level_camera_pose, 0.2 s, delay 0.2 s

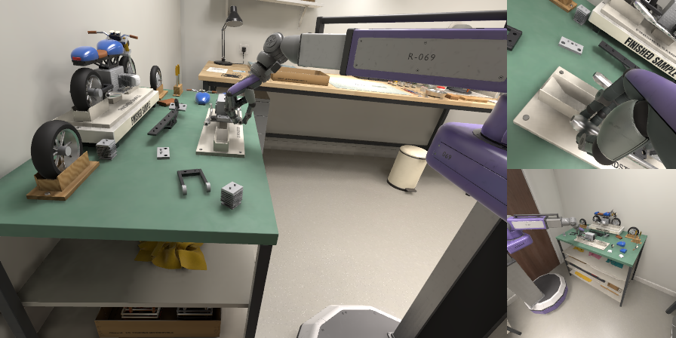R -15 256 773, 9 98 -16, -99 9 -6, 13, tips 14 32 122, 24 60 122, 6 61 123, -8 29 64, -17 31 56. Base. Camera 1201, 5 48 88, 99 -11 0
R496564443509598484401509494013t500500500i500500500m500500500r500500500l500500500 B500500500

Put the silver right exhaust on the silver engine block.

R496565443513598485401512494000t502518493i498491497m500491496r500500499l500500501
